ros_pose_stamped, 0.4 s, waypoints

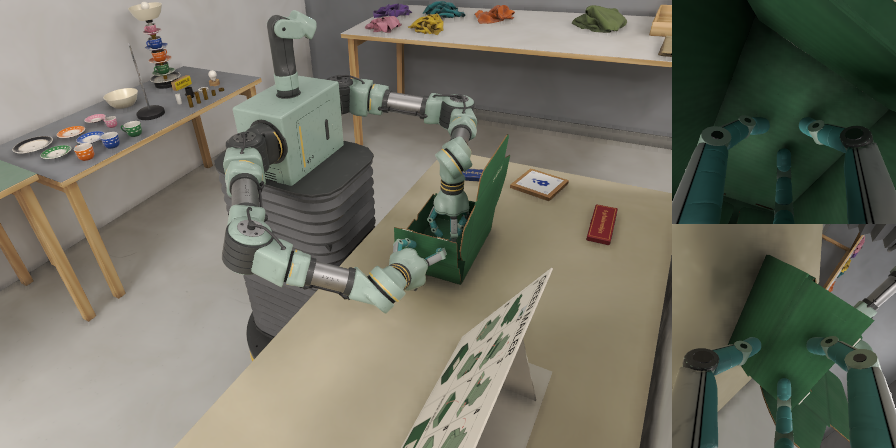R 519 -178 109, -4 94 -34, -2 34 94, 60, tips 0 -38 146, 32 19 147, -33 19 147. L 496 41 17, 0 0 -100, 46 89 0, 40, tips 0 28 146, 24 -14 146, -24 -14 146. Base. Camera 904 -1035 878, -49 66 -58, 84 54 -8
right_pose: {position: {x: 0.5187, y: -0.1784, z: 0.1094}, orientation: {x: 0.020, y: -0.819, z: -0.573, w: 0.013}}
right_gripper: {position: 0.0599}
right_thumb: {thumb_x: 0.0000, thumb_y: -0.0379, thumb_z: 0.1464}
right_index: {index_x: 0.0324, index_y: 0.0190, index_z: 0.1468}
right_middle: {middle_x: -0.0331, middle_y: 0.0193, middle_z: 0.1468}
left_pose: {position: {x: 0.4959, y: 0.0408, z: 0.0171}, orientation: {x: 0.235, y: 0.972, z: 0.000, w: 0.001}}
left_gripper: {position: 0.0397}
left_thumb: {thumb_x: 0.0000, thumb_y: 0.0282, thumb_z: 0.1462}
left_index: {index_x: 0.0239, index_y: -0.0136, index_z: 0.1460}
left_middle: {middle_x: -0.0242, middle_y: -0.0139, middle_z: 0.1460}
base: {forward: 0.0000, left: 0.0000, turn_left: 0.000}

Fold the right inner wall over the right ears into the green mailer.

right_pose: {position: {x: 0.5166, y: -0.1297, z: 0.1031}, orientation: {x: 0.021, y: -0.843, z: -0.538, w: 0.012}}
right_gripper: {position: 0.0590}
right_thumb: {thumb_x: 0.0000, thumb_y: -0.0380, thumb_z: 0.1463}
right_index: {index_x: 0.0324, index_y: 0.0189, index_z: 0.1469}
right_middle: {middle_x: -0.0321, middle_y: 0.0183, middle_z: 0.1468}
left_pose: {position: {x: 0.4951, y: 0.0413, z: 0.0098}, orientation: {x: 0.235, y: 0.972, z: 0.001, w: 0.000}}
left_gripper: {position: 0.0421}
left_thumb: {thumb_x: 0.0000, thumb_y: 0.0289, thumb_z: 0.1469}
left_index: {index_x: 0.0255, index_y: -0.0146, index_z: 0.1475}
left_middle: {middle_x: -0.0252, middle_y: -0.0140, middle_z: 0.1470}
